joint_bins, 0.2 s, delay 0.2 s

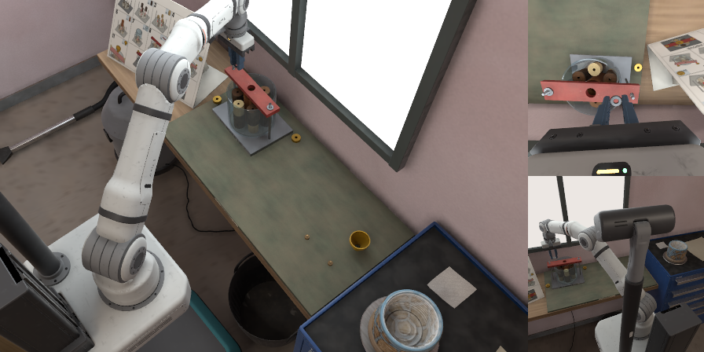R joints -28 47 60 0 74 26, 664 314 235, 0 -1 -100, -3 100 -1, 20. Torso joints 529. Base. Camera 8 -555 1285, 36 41 -84, 75 -66 0

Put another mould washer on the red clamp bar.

127 132 123 128 130 129 41 128 128 128 128
